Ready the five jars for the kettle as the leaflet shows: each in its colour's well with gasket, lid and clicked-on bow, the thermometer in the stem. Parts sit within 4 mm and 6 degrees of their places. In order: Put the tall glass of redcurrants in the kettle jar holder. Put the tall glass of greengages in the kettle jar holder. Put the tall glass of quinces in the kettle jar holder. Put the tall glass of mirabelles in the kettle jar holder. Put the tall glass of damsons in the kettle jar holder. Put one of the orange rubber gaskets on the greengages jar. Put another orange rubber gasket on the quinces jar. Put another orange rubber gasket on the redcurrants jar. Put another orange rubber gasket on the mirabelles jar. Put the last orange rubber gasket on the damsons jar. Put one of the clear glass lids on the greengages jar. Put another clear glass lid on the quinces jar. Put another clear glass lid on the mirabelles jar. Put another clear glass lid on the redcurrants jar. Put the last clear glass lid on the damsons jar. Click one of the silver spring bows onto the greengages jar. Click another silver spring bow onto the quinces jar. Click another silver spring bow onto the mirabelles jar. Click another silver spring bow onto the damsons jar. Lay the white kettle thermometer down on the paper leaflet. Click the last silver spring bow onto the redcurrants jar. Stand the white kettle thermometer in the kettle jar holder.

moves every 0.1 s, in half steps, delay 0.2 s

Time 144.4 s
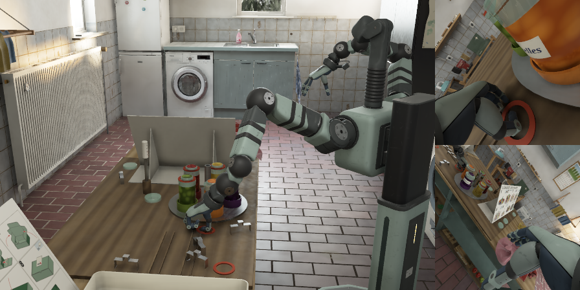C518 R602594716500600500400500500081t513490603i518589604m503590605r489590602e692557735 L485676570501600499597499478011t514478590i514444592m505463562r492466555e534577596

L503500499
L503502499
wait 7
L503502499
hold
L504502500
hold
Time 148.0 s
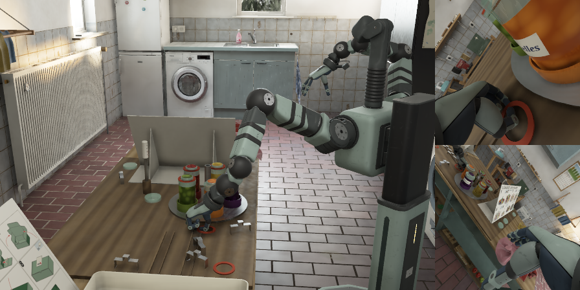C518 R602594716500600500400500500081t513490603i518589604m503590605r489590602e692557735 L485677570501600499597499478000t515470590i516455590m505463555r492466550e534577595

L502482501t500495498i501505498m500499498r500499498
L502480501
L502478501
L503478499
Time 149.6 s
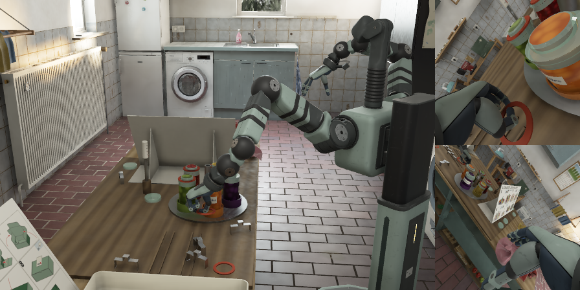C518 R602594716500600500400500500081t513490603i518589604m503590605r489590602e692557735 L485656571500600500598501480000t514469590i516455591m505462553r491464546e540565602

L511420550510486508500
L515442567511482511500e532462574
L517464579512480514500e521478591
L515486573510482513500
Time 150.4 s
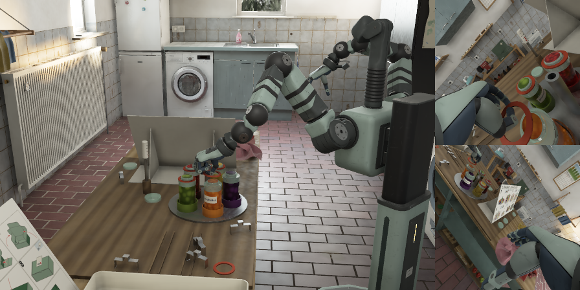C518 R602594717500600500400500500081t513490603i518589604m503590605r489590602e692557734 L489639595483598510599516503000t514469590i516455591m505462553r491464546e551553627

L503506503
hold
hold
hold
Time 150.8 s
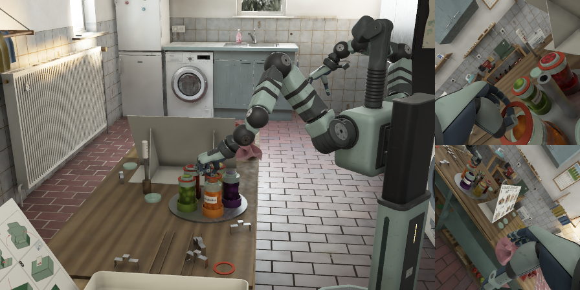C518 R602594716500600500400500500081t513490603i518589604m503590605r489590602e692557734 L489641597482598510598517504000t514469590i516455591m505462553r491464546e550554629

L503498499502500501500
hold
hold
hold
hold
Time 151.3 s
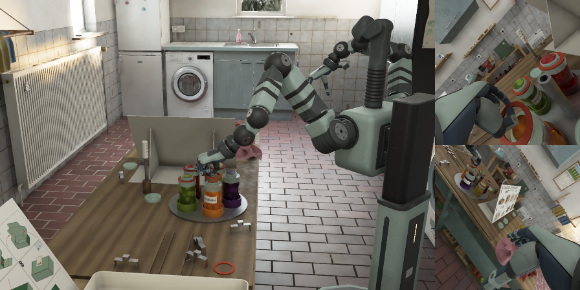C518 R602594716500600500400500500081t513490603i518589604m503590605r489590602e692557734 L489641597482598511598518505000t514469590i516455591m505462553r491464546e550553628

L503506499
L503512497
L503518497502500501500t502496499i501505497
L505518498
L504514500
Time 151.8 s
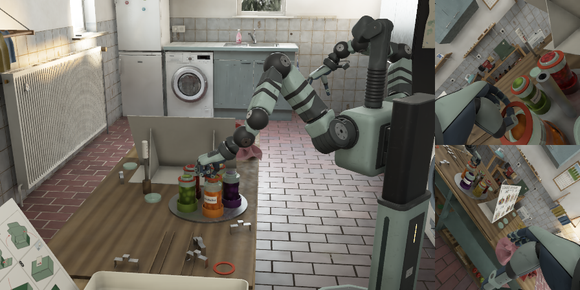C518 R602594716500600500400500500081t513490603i518589604m503590605r489590602e692557734 L489643596482598511598518505000t514469590i516455591m505462553r491464546e549555627

L503508499
L500510500
L498510499
hold
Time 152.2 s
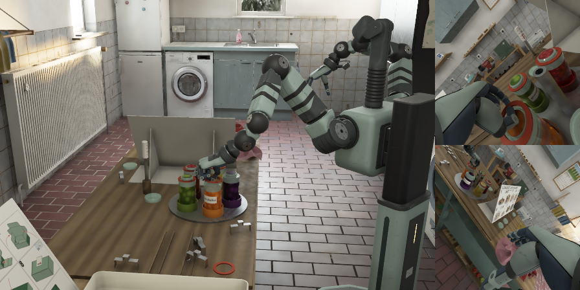C518 R603594716500600500400500500081t513490603i518589604m503590605r489590602e692557735 L490645596481598512598518505000t515469589i516455591m505462553r491464546e548555626

hold
L499510497
L497510497
hold
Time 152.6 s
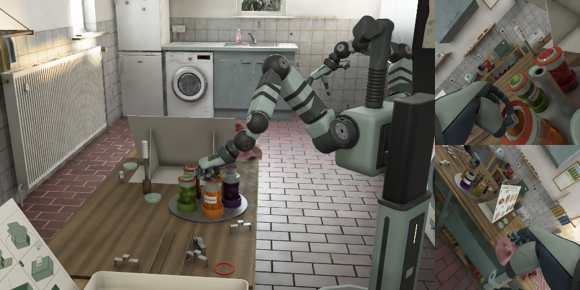C518 R603594717500600500400500500081t513490603i518589604m503590605r489590602e692557735 L490645596482598511598518505000t515469589i516455591m505462553r491464546e548555626

hold
L499510497
hold
Lt500497500i501506496
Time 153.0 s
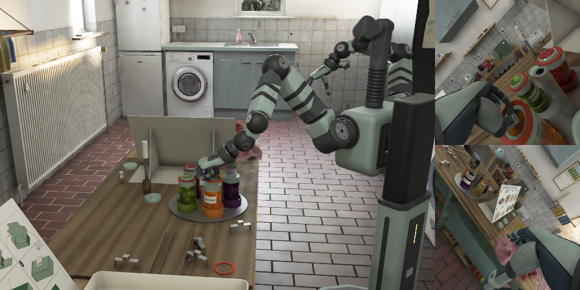C518 R603594717500600500400500500081t513490603i518589604m503590605r489590602e692557735 L489645596482598512598518505000t516469589i516455591m505462553r491464546e547555626

hold
Lt500498500i501505497
Lt500499500i500502499
Lt500501500i500499500
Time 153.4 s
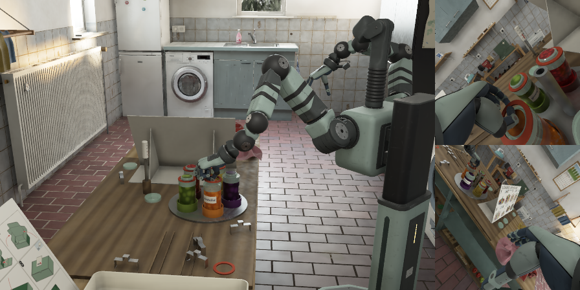C518 R603594717500600500400500500081t513490603i518589604m503590605r489590602e692557735 L489645596482598512598518505000t516469589i516455591m505462553r491464546e547555626

hold
Li500499500
Lt500502501i500499500
Lt500504501i500497500
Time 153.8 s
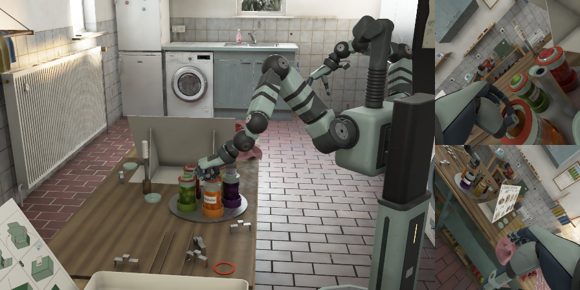C518 R603594717500600500400500500081t513490603i518589604m503590605r489590602e692557735 L489645596482598512598518505000t516470588i516453591m505462553r491464546e547555626

Lt499509502i499491500m500501503r500501502
Lt499512503i499491500m500500505r500501504
Lt498513503i499494500m500500505r500501504
L503508497t497512503i499499500m500500505r501501505
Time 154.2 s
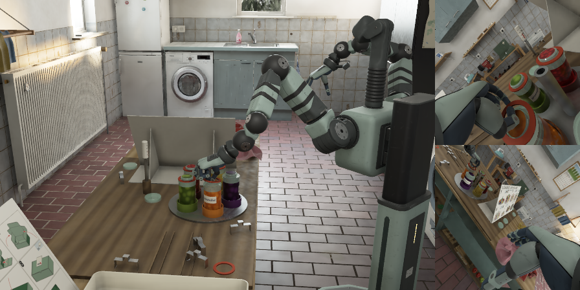C518 R603594716500600500400500500081t513490603i518589604m503590605r489590602e692557735 L489645596482598512598518504004t516472588i515447591m505463554r491465547e547555626

L505500498t497511503m500501504r501501505
L505490493500498500500t498510503m500501504
L506478474498490499500t498507502r500500503
L509472452497480497500t500500501
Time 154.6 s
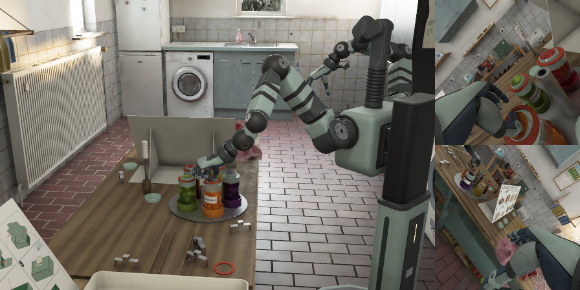C518 R602594716500600500400500500081t513490603i518589604m503590605r489590602e692557734 L489644596483598511598517505015t514481590i514444591m505463560r492466554e548555626

L514484426498474495500t501493499
L516502405496472494500t501492498
L515516396496472494500t501494499
L515524396498472495500e471524460
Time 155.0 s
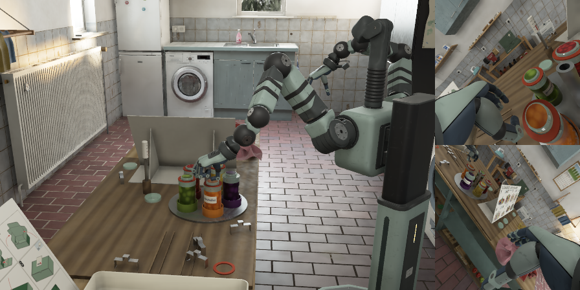C518 R603594717500600500400500500081t513490603i518589604m503590605r489590602e692557734 L491640583484599507597514520015t513482591i514444591m505464562r492466556e548554624

L515526396499474493500
L516528398497474492500
L516528400498474495500t500499500
L516530398498474495500
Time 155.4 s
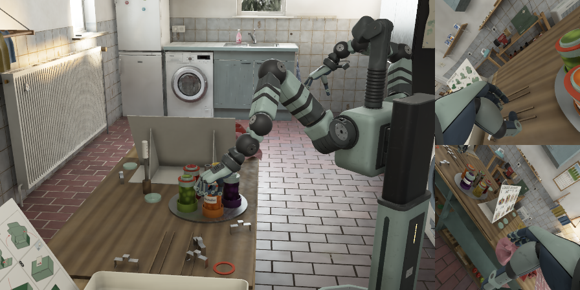C518 R602594716500600500400500500081t513490603i518589604m503590605r489590602e692557734 L494646560489599502592509539011t514478591i514444591m505464562r492466556e543560613

L516532398499474493500
L516534398499476493500
L516534400498476495500
L516536405498476495500e482552449
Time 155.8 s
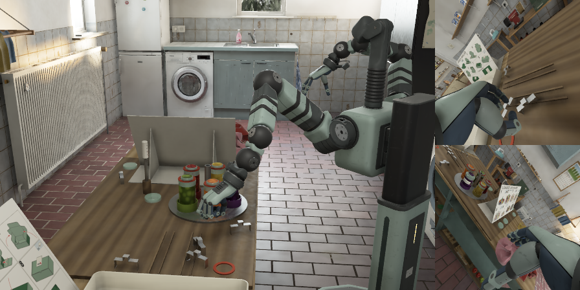C518 R602594716500600500400500500081t513490603i518589604m503590605r489590602e692557734 L498653537494600500583505556010t514477591i514444591m505464562r492466556e539568599

L515534417500478496500e480558459
L513530434500482496500e488548462
L509524454500486496500e496532472
L505516472501490498500
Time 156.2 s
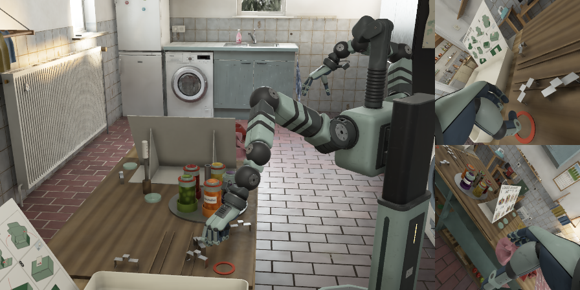C518 R602594716500600500400500500081t513490603i518589604m503590605r489590602e692557735 L501661518499600499572502569010t514477591i514444591m505464562r492466556e535579589

L505510487
L504506495
hold
hold
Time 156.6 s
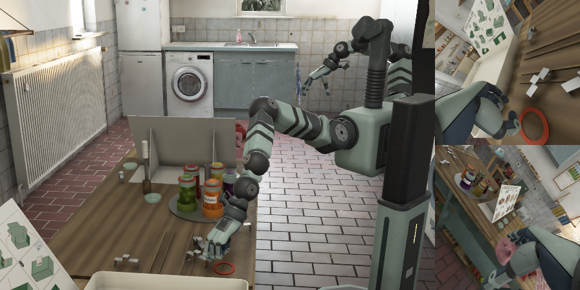C518 R602594716500600500400500500081t513490603i518589604m503590605r489590602e692557735 L501665512500600499568500573010t514477591i514444591m505464562r492466556e536582586

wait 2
L503498499
hold
L502498501500498500500
L502498501
hold
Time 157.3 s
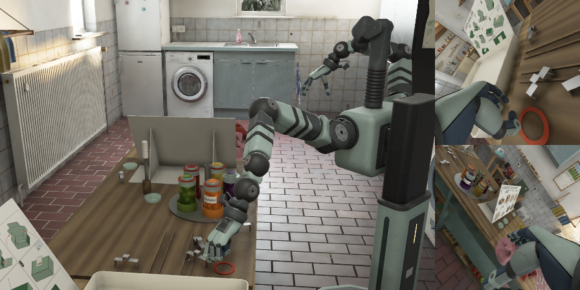C518 R602594716500600500400500500081t513490603i518589604m503590605r489590602e692557735 L502665512500600499568500574010t514477591i514444591m505464562r492466556e535582586

L503500499
L503506499
L504514502
L504524502
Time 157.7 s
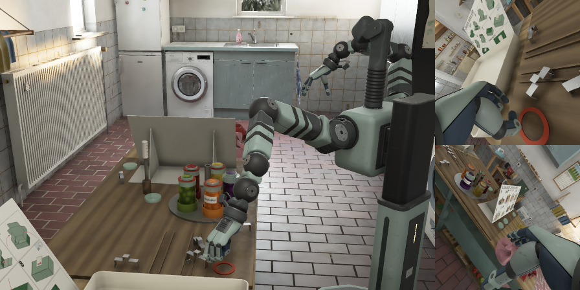C518 R602594716500600500400500500081t513490603i518589604m503590605r489590602e692557735 L501666512500600499567500574010t514477591i514444591m505464562r492466556e535582586

L504530502498502499500
L504528500
L504526500
L503520499
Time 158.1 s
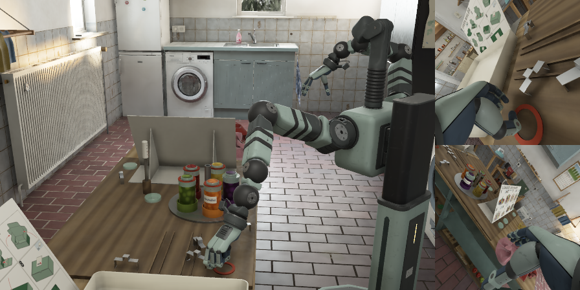C518 R602594716500600500400500500081t513490603i518589604m503590605r489590602e692557735 L502672512501600499568500573010t514477591i514444591m505464562r492466556e535585585

L502514501
L502510501
L502506501
hold
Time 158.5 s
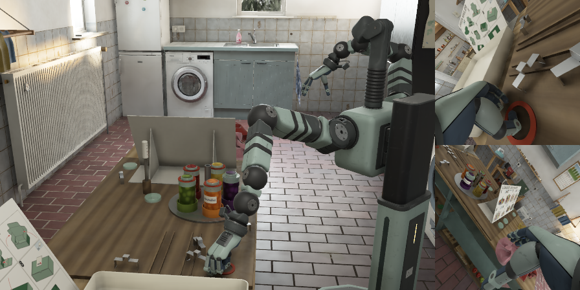C518 R602594716500600500400500500081t513490603i518589604m503590605r489590602e692557735 L502676512501600498568501573010t514477591i514444591m505464562r492466556e535587584

hold
Lt500497500i500503500
Lt501496500i501504501
Li501504501
Lt500497500i500504500
Lt500498500i500505500
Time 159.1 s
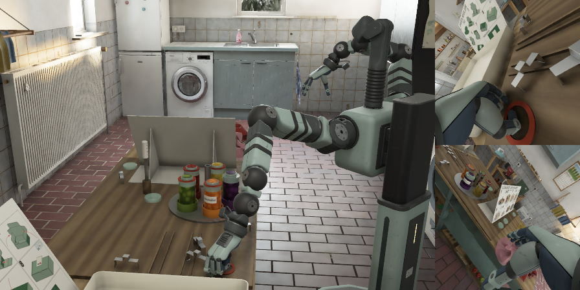C518 R602594716500600500400500500081t513490603i518589604m503590605r489590602e692557735 L502676512501600498568501573006t514474590i515447591m505464562r492466556e534587584

Li500505500
Lt500498500i500504501
Lt500497500i500504501
Lt500497500i501504500
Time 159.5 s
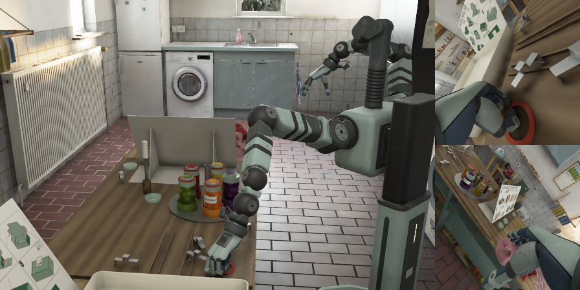C518 R602594716500600500400500500081t513490603i518589604m503590605r489590602e692557735 L502676512501600498568501573001t515472590i515452591m505464562r492466556e534587584

Lt500496500i501504500
Lt500499499i500502499
Lt500496497i500504497m500500498r500500498
Lt501495497i501505497m500500497
Lt501493497i501506497r500500497
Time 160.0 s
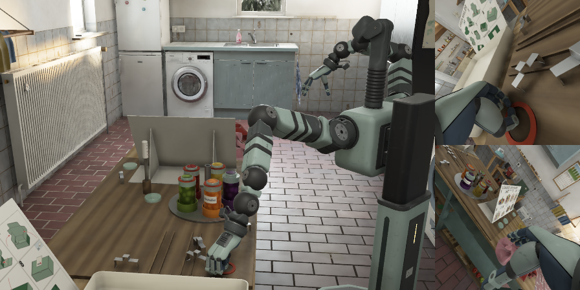C518 R602594716500600500400500500081t513490603i518589604m503590605r489590602e692557735 L502676512501600498568501573000t514471591i516454592m505464562r492466555e534587584

Lm500500497
Lm500500497r500500498
Lr500500498
L503500499
L503496499m500500497r500500498
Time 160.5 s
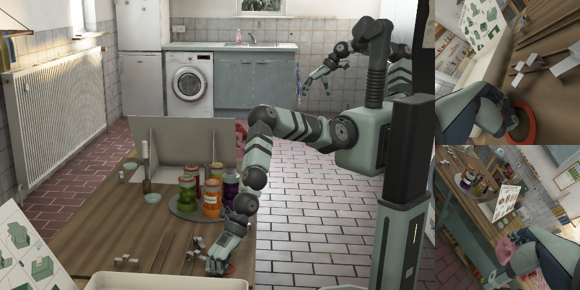C518 R602594716500600500400500500081t513490603i518589604m503590605r489590602e692557735 L502676512501600498568501573000t515470591i516454592m506463557r492466552e534587584

L503490499
L502482501r500500498
L502478501
L504478500m500499499r500499498
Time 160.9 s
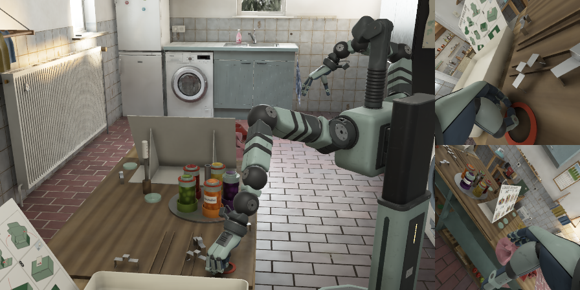C518 R602594716500600500400500500081t513490603i518589604m503590605r489590602e692557735 L502674512501600499568501573000t514470591i516455592m506463554r492466550e535586584

L504480500
L502484501
L503490499
L503494499m500500499r500499499
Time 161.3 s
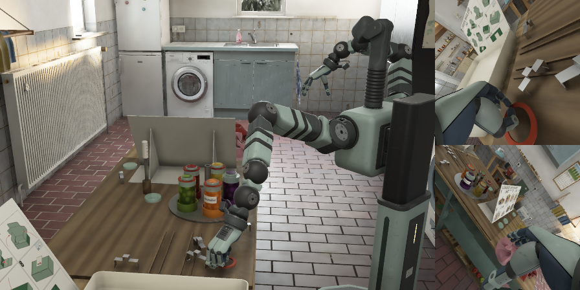C518 R602594716500600500400500500081t513490603i518589604m503590605r489590602e692557735 L502670513501600498568501573000t514470591i516455592m506463553r492465548e535584585

hold
hold
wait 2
Le488516508
L502500501e481526514
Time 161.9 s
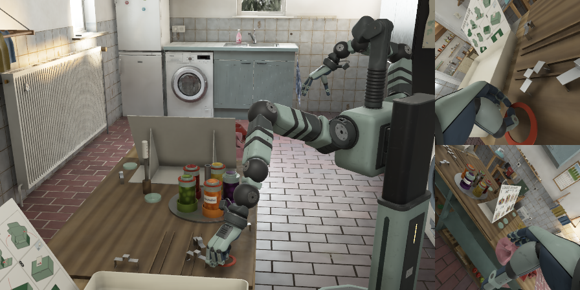C518 R602594716500600500400500500081t513490603i518589604m503590605r489590602e692557735 L502670512501600498568501573000t514470591i516455592m506463553r492464547e535584585

Le481530514
Le484530513
Le486528514
L504500502502500501500e487530510
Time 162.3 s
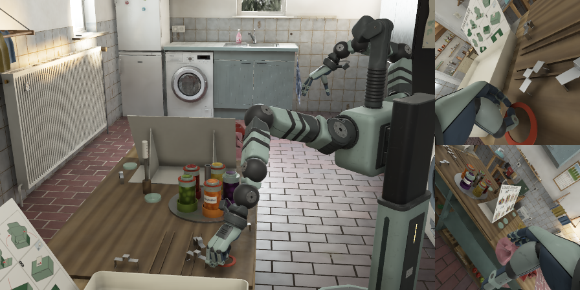C518 R602594716500600500400500500081t513490603i518589604m503590605r489590602e692557735 L502670512501600498568501573000t514470591i516455592m506463553r492464547e531590589

Le489530506
Le490530509
L502492501
L504480502500498500500e495506507
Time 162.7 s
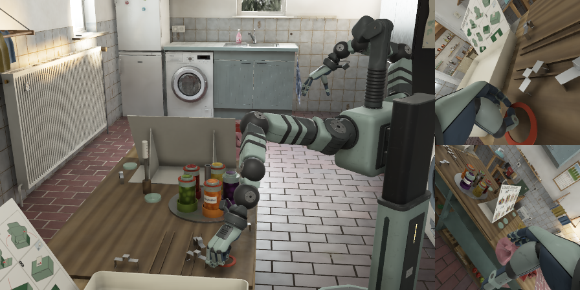C518 R602594716500600500400500500081t513490603i518589604m503590605r489590602e692557735 L502670512500600499568501573000t514470591i516455592m506463553r492464547e528597591

L505464509500494500500
L505446519499492502500
L506434537499488502500
L510430558499484502500
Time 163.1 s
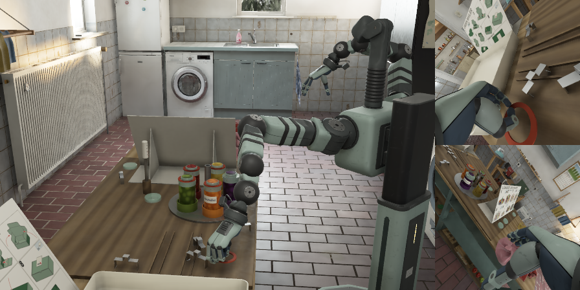C518 R602594716500600500400500500081t513490603i518589604m503590605r489590602e692557735 L502664514500600499566501575000t514470591i516455592m506463553r492464547e527595595

L512432574499480502500
L515438584499478502500
L515444589499478502500
L513450592499480502500
